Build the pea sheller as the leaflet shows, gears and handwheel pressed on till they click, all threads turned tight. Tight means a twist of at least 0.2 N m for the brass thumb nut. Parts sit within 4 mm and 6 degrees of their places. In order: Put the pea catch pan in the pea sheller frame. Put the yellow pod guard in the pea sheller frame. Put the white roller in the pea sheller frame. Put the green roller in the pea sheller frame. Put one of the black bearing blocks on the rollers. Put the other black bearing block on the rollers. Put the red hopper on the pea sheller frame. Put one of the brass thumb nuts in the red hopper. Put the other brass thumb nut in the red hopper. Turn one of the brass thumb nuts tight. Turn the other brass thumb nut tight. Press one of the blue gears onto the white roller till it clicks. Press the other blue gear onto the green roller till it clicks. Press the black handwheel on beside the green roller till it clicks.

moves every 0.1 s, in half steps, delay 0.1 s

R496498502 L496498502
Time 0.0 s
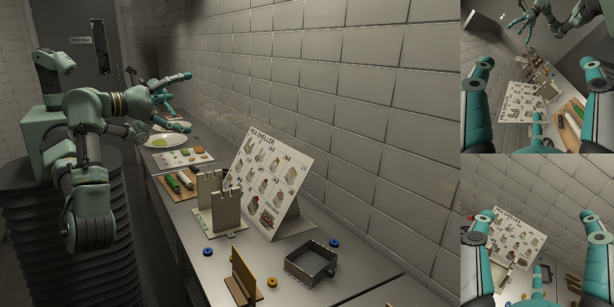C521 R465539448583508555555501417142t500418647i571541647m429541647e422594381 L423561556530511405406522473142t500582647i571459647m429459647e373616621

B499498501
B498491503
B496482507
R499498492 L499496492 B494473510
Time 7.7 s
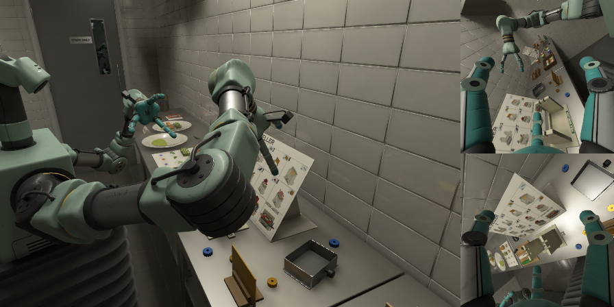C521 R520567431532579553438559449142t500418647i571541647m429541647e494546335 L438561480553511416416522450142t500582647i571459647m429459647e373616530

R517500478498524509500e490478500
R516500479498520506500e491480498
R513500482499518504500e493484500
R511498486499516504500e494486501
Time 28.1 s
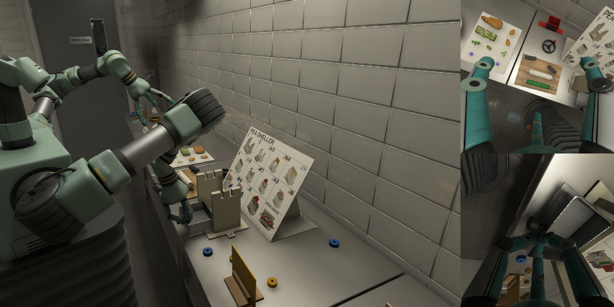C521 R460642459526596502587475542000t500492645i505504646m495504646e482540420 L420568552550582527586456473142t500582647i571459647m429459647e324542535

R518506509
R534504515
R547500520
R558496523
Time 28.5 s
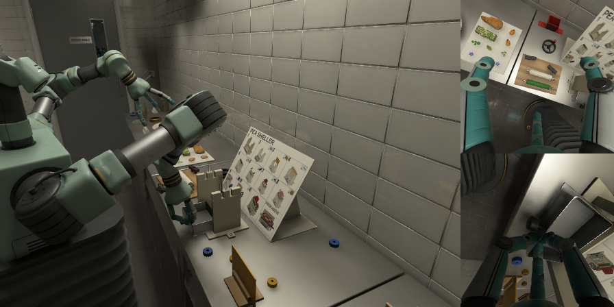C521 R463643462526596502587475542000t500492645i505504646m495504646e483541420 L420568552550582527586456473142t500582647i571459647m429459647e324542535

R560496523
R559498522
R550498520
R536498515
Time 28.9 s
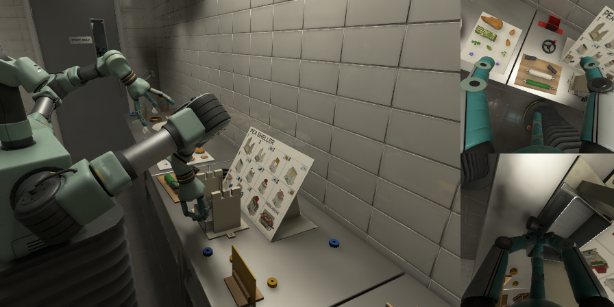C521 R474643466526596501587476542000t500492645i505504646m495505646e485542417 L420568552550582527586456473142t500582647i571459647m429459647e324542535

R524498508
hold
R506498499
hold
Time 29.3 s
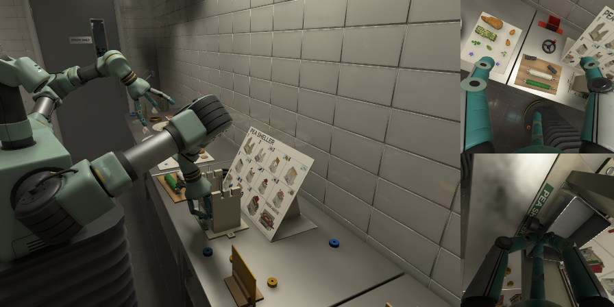C521 R478643468526596502587475542000t500492645i505504646m495505646e486543416 L420568552550582527586456473142t500582647i571459647m429459647e324542535

hold
hold
R498498496500500500500t500531476i464478460m535478460
Rt500523484i472482473m527482473
R500496497t500505496i492494492m507494492
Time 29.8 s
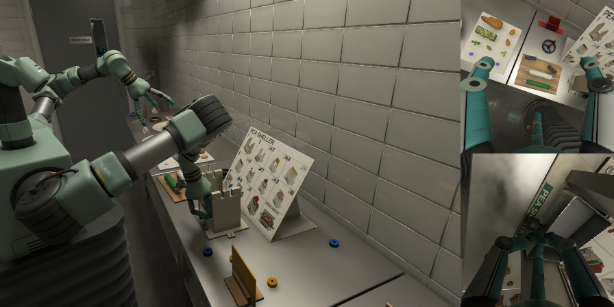C521 R478643468526596501587476542000t500492645i505505646m495505646e486543416 L420568552550582527586456473142t500582647i571459647m429459647e324542535

R500494497t500492501i508503500m491503500
R500490497t500490502i510504501m490504501
R500482497t500490502
R494466498500506500500t500495501i506503501m494502501
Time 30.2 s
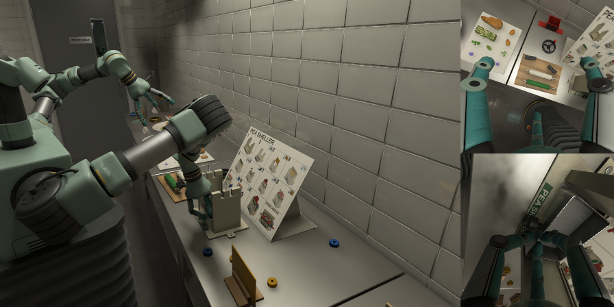C521 R478642468526596501587476542014t500484646i512507646m488508646e486543416 L421568552550582527586456473142t500582647i571459647m429459647e324542535

R487448500503514500500t500499500m498501501
R473432500506536499500t500502499i501500500
R460422497507558500500t500502500
R454414485510580500500t500501500
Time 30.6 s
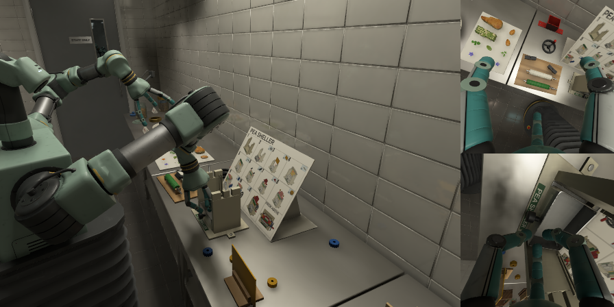C521 R475633468527596500592475530021t500482646i516509646m484509647e484538415 L421568552550582527586456473142t500582647i571459647m429459647e324542535

R457412468513596500500e475448486
R472418444514604495500
R491428423515608494500
R511442408513608492500
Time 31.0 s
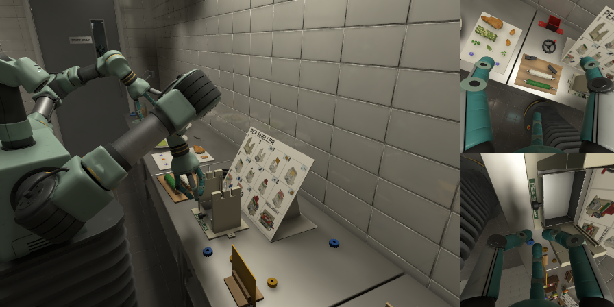C521 R469619462525596492593473473020t500482647i516509646m485509647e480528412 L420568552550582527586456473142t500582647i571459647m429459647e324542535

R527454400513608490500
R540466397511606488500
R545476396511606486500
R551488398510606483500
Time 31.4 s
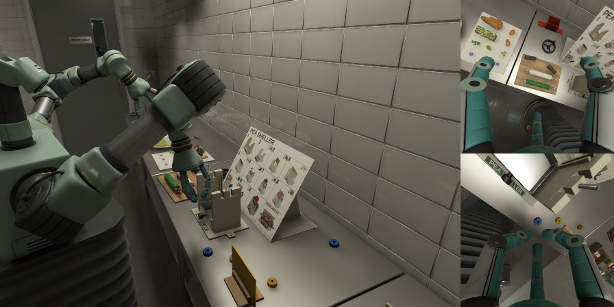C521 R474611445523596484555473421020t500482647i516509646m485509647e483523399 L421568552550582527586456473142t500582647i571459647m429459647e324542535

R556496399510606480500
R560506400508606476500e531520423
R563512402509606474500e536536422
R564520405508606473500e543554422
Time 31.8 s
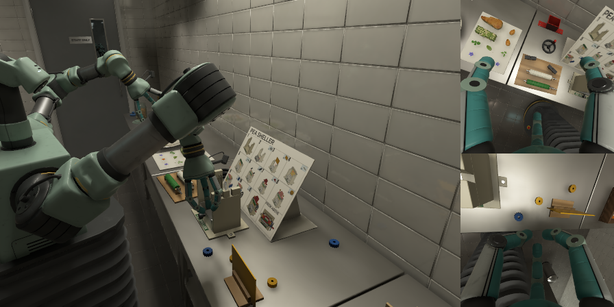C521 R484611428521595475492476403020t500482647i516509646m485509647e488523383 L420568552550582527586456473142t500582647i571459647m429459647e324542535

R566526409507604470500e544566425
R564530415507598470500e537566430
R559532424504590471500e529560442
R551528436505578474500e523554450
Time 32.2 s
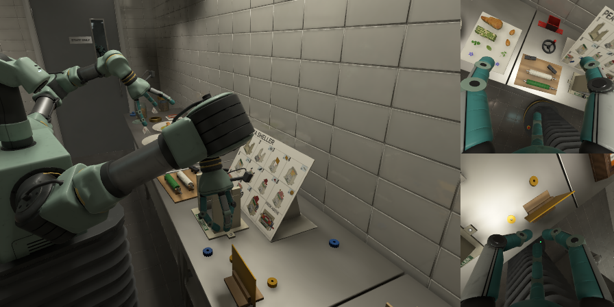C521 R495616412519593467434487426020t500482647i516509646m485509647e496533369 L421568552550582527586456473142t500582647i571459647m429459647e324542535

R541524448502564477500e518548463
R529518462502546484500
R519512474501530488500
R508506486500516493500
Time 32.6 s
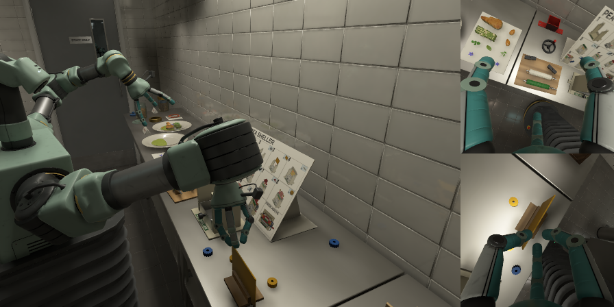C521 R503620403517591462410498456020t500482647i516509646m485509647e499542360 L421568552550582527586456473142t500582647i571459647m429459647e324542535

R502500494
hold
hold
hold
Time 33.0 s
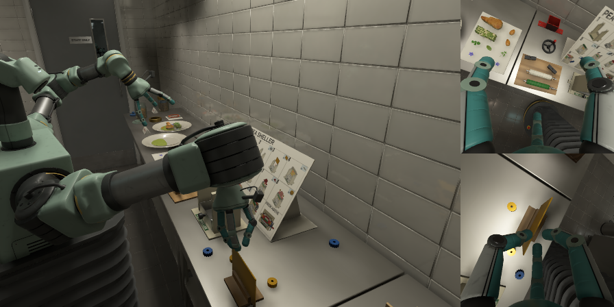C521 R504621402517591461408500460020t500482647i516509646m485509647e499543359 L421568552550582527586456473142t500582647i571459647m429459647e324542535

hold
R498498499
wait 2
R498504496t500495500i504503500m496502500
R500510493
R502520487m496502500
R505528484
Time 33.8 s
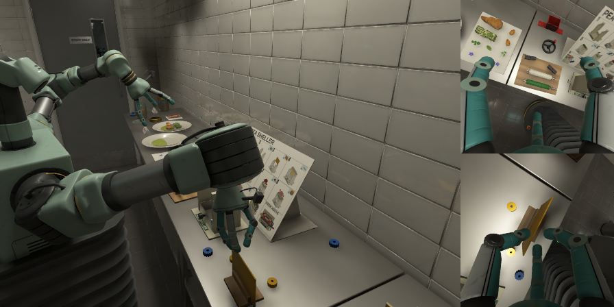C521 R504622402517591461408500460028t500478647i519511646m482511647e499543359 L421568552550582527586456473142t500582647i571459647m429459647e324542535

R503532482e510532490
R505532484e511538488
R505530484e510538490
R504528485
